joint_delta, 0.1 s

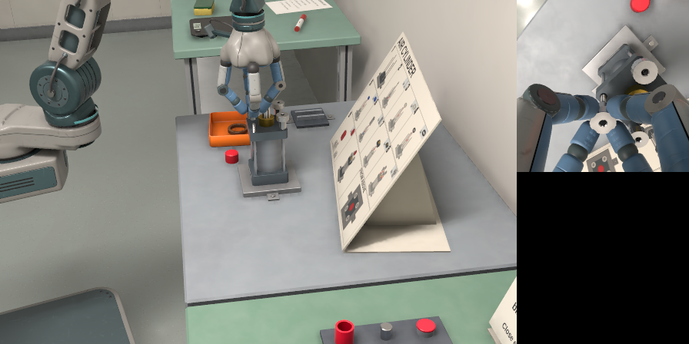R joints 33 4 16 82 1 82 -22, 521 -325 191, 0 0 -100, 97 -25 0, 17, tips 0 -18 155, 18 0 156, 0 18 156, -18 0 156. Torso joints 524. Base. Camera 98 -1490 767, 30 81 -51, 93 -37 -4

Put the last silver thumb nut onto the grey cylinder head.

R499500503506499490501485t500516492i474500484m500475484r525500484 B500500500
